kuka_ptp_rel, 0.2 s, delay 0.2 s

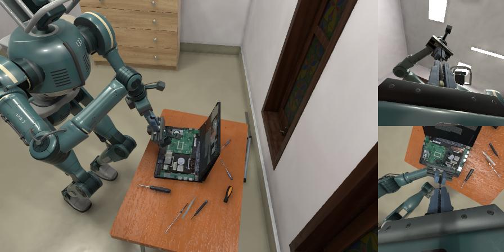R joints 79 18 -62 96 -93 96 21, 444 18 405, 0 35 -94, 81 -55 -21, 4. L joints 26 7 -40 56 4 96 -60, 448 48 343, 0 -35 94, -46 83 31, 9. Torso joints 249. Base. Camera 894 -559 1069, -30 64 -71, 88 47 5

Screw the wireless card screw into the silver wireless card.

R: PTP_REL {A1 0.10, A2 -0.20, A3 -0.09, A4 -0.38, A5 0.13, A6 0.05, A7 -2.14}
R: GRIP(5.1)
L: GRIP(0.0)
